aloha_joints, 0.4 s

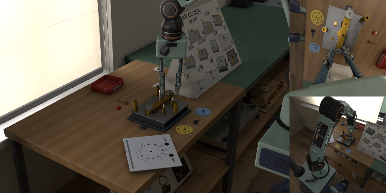R joints 30 25 34 111 -19 48 -107, 477 -16 79, 1 -1 -100, 85 52 1, 34. Torso joints 277. Base. Camera -146 1007 671, 51 -72 -46, -82 -58 0
[0.521, 0.442, 0.595, 1.942, -0.338, 0.843, -1.864, 0.24, 0.277, 0.000, 0.000, 0.000]

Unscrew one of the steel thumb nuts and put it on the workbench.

[0.353, 0.414, 0.388, 1.931, -0.216, 0.834, -1.066, 0.24, 0.277, 0.000, 0.000, 0.000]
